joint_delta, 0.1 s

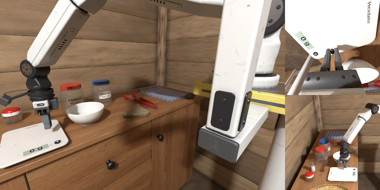R joints -40 66 68 0 46 -35, 546 366 57, 0 1 -100, 96 -27 0, 10. Camera 9 393 287, 73 -62 -29, -65 -76 -1

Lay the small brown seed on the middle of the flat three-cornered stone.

R511437559500504579498
